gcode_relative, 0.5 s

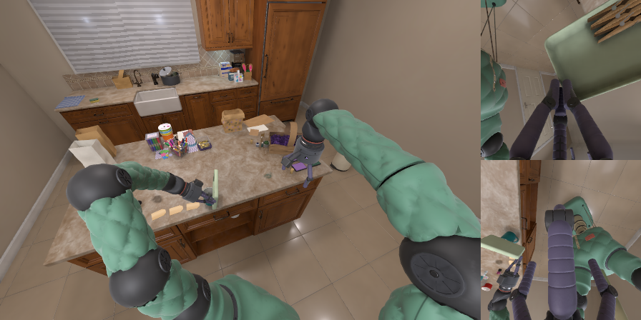R 495 3 452, 0 0 -100, 0 -100 0, 102. L 383 341 201, 33 -64 -69, 85 52 -7, 7. Camera 49 37 904, 65 30 -70, 42 -91 0

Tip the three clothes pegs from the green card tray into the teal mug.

T1 G91 G1 X0.0 Y-0.5 Z0.0
T2 G91 G1 X-0.4 Y0.5 Z-0.1 A-0.5 B-0.4 C0.0 S0.0
